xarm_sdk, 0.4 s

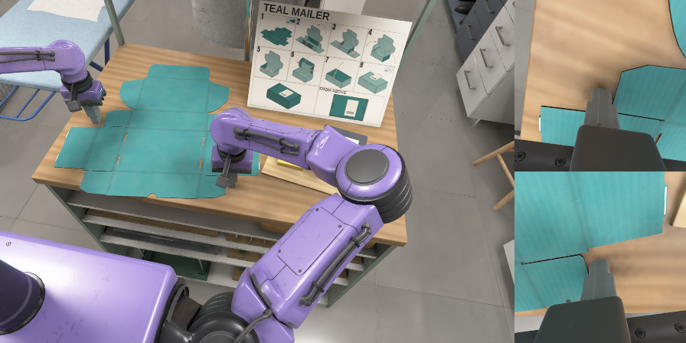R 464 -161 16, -1 0 -100, 18 -98 0, 0. L 590 275 17, 0 -1 -100, 18 -98 1, 0. Camera 13 -270 749, 56 6 -83, 18 -98 6
right.set_servo_cartesian([464.1, -161.3, 15.9, -179.8, 0.4, 10.1])
right.set_gripper_position(0)
left.set_servo_cartesian([590.4, 275.3, 16.7, 179.7, 0.1, 10.3])
left.set_gripper_position(0)

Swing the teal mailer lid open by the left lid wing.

right.set_servo_cartesian([433.3, -125.8, 12.7, -179.9, 0.4, 6.1])
left.set_servo_cartesian([573.2, 286.6, 14.5, 179.7, 0.0, 6.4])
